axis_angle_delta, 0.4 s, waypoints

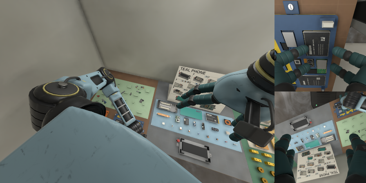R 278 -56 488, 0 0 -100, 0 100 0, 112, tips 19 -66 131, 19 66 131, -19 66 131, -19 -66 131. L 162 142 9, -4 15 -99, -94 -34 -2, 40, tips 19 28 112, 19 -29 118, -19 -26 112, -19 27 112. Base. Camera 105 41 717, 44 33 -84, 60 -80 0

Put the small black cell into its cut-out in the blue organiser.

right position: 0.1 0.0 0.0
left position: 0.5 0.9 0.8; rotation: 0.35 0.87 0.35 1.1; gripper: 6.4; thumb: 0.0 0.0 0.0; index: 0.0 -2.7 0.5; middle: 0.0 -0.1 0.0; ring: 0.0 0.1 0.0
base: 0.0 0.0 0.0
